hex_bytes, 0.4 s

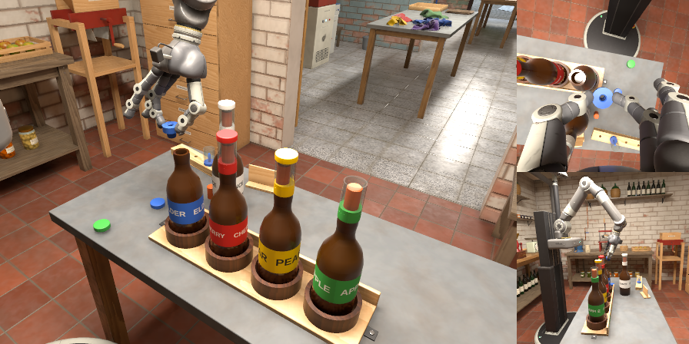R -187 332 756, -22 94 -27, -88 -7 47, 30, tips 0 -27 175, 30 95 176, 0 26 177, -30 97 176. Camera 612, 2 52 85, 100 -3 0

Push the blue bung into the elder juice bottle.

9975DC7C2800800800E64800800800800800800800800800800800800
